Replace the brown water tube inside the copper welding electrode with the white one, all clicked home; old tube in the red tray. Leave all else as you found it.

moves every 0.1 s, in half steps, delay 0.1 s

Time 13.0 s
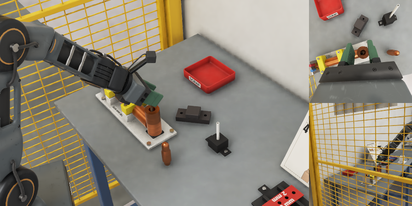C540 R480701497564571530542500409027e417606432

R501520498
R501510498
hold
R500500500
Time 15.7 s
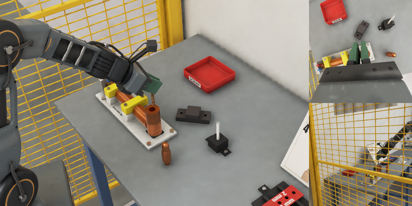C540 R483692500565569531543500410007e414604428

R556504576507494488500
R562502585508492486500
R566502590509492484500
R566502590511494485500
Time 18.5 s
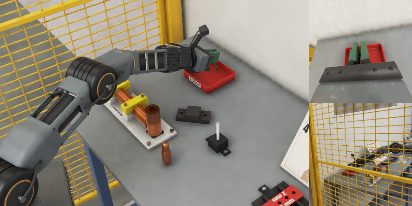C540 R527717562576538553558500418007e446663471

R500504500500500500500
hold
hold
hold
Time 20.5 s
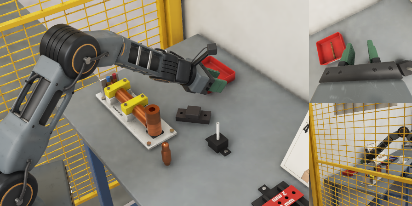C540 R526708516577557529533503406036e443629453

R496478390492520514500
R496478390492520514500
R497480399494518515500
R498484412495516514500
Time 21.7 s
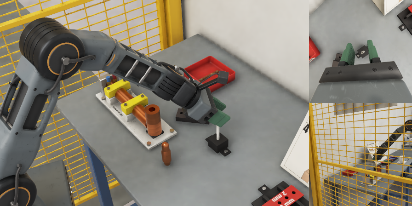C540 R525707481570571509512500401036e439616437

hold
hold
R500508500500500500486
R502522501
R503542500
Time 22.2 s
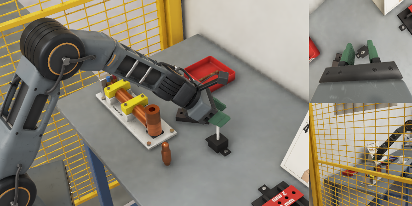C540 R525708481570571509512500401035e440617438

R503554500
R501546498
R500530500
R498514499
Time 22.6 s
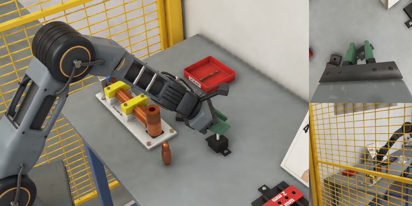C540 R525718481570571509512500401022e444621440

hold
R500500500
R500500500500500500478
hold
hold
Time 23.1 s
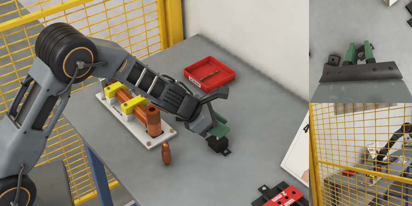C540 R525719481570571509512500401022e444622441

hold
hold
hold
hold
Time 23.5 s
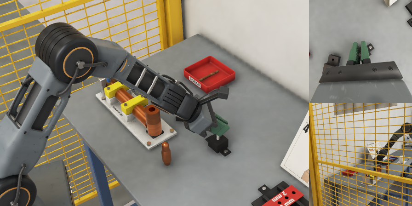C540 R525719481570571509512500401007e444622441

hold
R500498500
R500490500
R500482500
R500468500
R500458500
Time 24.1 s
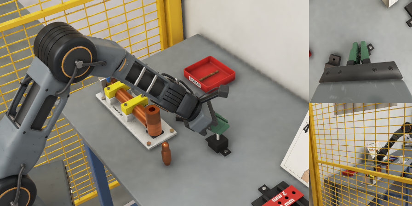C540 R525717481570571509512500401007e443620440

R500462500
R500474500
hold
R500496500
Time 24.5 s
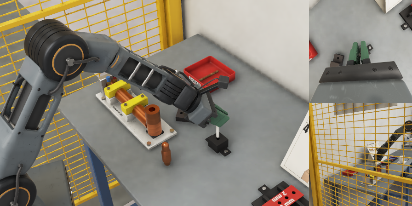C540 R525710481570571509512500401007e440617438

hold
hold
R492496501500498500500
R481490506500496500500
R459478515500492500500
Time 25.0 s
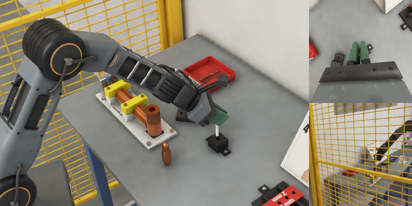C540 R523709481570571510514500401007e439616437

R442470522500488500500
R427464526500486500500
R419460530500484500500
R412456532500482500500
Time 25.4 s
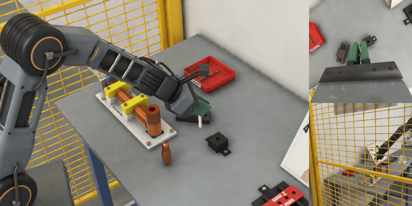C540 R509701487569570517523500403007e429610434

R412456532500482500500
R410456531500482500500
R415460532499482502500
R424466529499484502500
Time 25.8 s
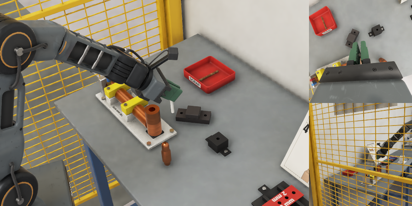C540 R493693493567570524534500406007e420605429

R439476522499486502500
R461500513502490501500
R476522510
R489536505
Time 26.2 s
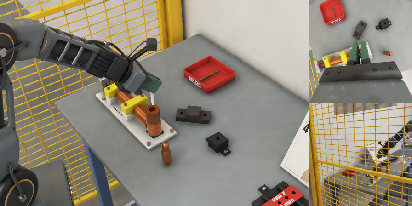C540 R481690497564570530542500409007e413603425

R496538502
R500532500
R500524500
R500514500
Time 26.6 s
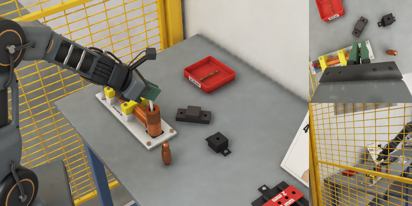C540 R481697497564571530542500409007e415604429

hold
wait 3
R500502500
R500506500
R501510498
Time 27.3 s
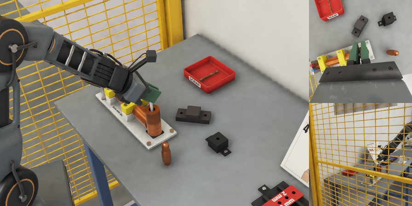C540 R481699497564571530542500409007e416605430

R501510498
R500510500
R500512500
R500512500
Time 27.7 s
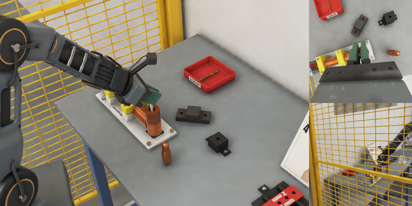C540 R481701497564571530542500409007e417606432

R500510500
R500510500
R500512500
R500512500
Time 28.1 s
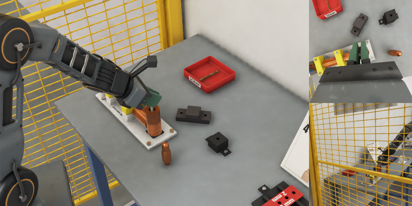C540 R481703497564571530542500409007e418606433

R500510500
R500510500
R501510498
R501514498
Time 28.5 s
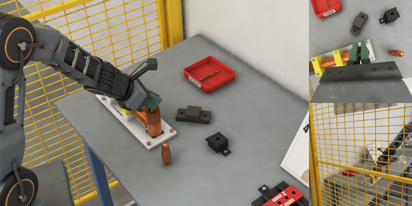C540 R481705497564570530542500409007e418607434

R502500501
hold
hold
hold
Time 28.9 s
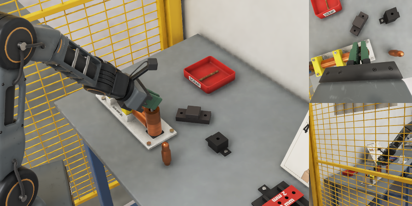C540 R481705497564571530542500409007e418607434

hold
hold
R501500498500500500515
hold
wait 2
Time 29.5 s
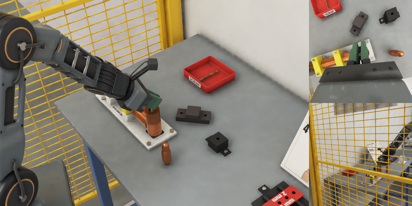C540 R481705497564571530542500409014e418607434

R500500500
hold
R500496500500500500534
R500484500
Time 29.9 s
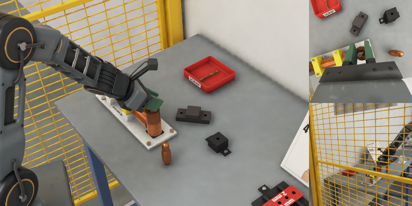C540 R481705497564571530542500409031e418607434

R501466498
R501446496
R505442484500504500500
R512460459500510500500
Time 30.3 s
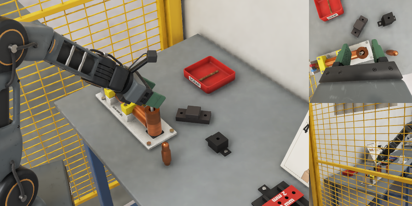C540 R481695496564571529541500409056e414604427

R521486434500516500500
R529506410500522500500
R530518398498524499500
R528528404498524499500
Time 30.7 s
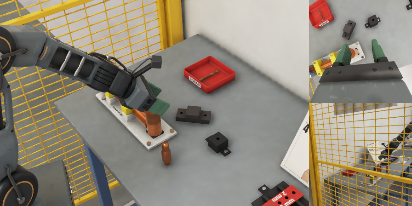C540 R486695479568571520529500404056e412602421

R521540427500520500500
R512556457500512500500
R504560481
R502552494
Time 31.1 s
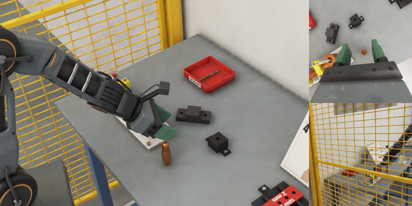C540 R489705468569571514519500402056e417604424

R501532498
R500514500
hold
hold
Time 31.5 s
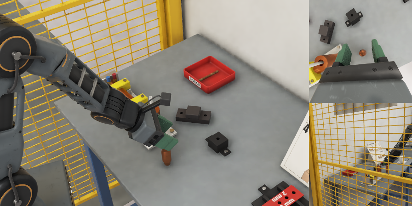C540 R490710468570571513519500402056e420605426

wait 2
R498508499500500500484
R498520499
R500536500
R499550502
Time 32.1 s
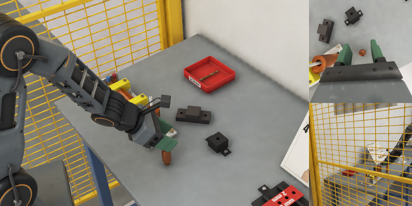C540 R489714468570571513519500402042e423606429

R499556502
R497552500
R498538499
R500524500
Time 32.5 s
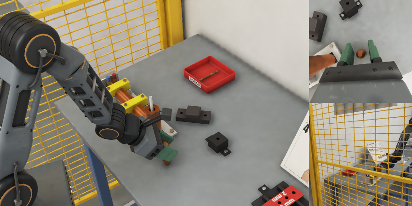C540 R489724468570571513519500402040e430611436

R500512500
hold
hold
R500500500500500500460
hold
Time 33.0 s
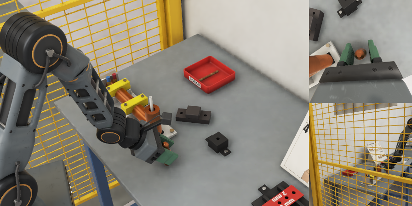C540 R489726468570571513519500402040e431612437

hold
hold
hold
hold
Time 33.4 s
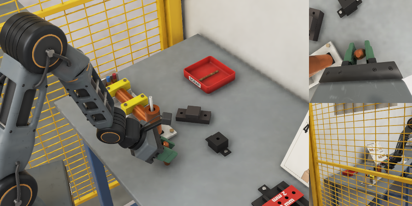C540 R489726468570571513519500402024e431612438

R500498500
R500492500
R500484500
R501474498
R501468498
